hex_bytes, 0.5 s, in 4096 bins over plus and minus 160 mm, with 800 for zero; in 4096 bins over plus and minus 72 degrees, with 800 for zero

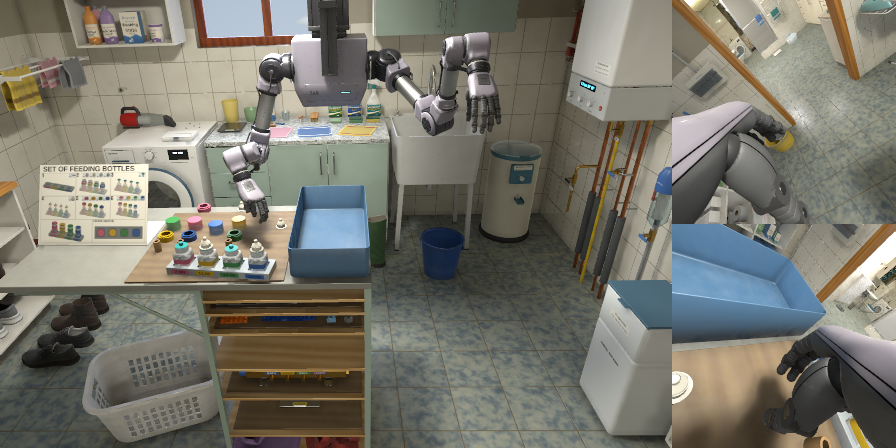R -303 749 1496, -1 100 -1, 63 0 -78, 44, tips 15 18 125, 23 76 125, 5 77 125, -11 40 66, -27 38 59. L 387 379 1325, 0 100 0, 1 0 100, 96, tips 15 12 123, 26 -105 124, 5 -106 125, -16 -106 122, -40 -102 103. Base. Camera 851, -1 47 88, 100 3 0

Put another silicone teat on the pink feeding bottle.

CBC6B79818008008008B9800800800800800800800800800800800800800800800800800800800800800000800800800800800800800800800800800800800800800800800800
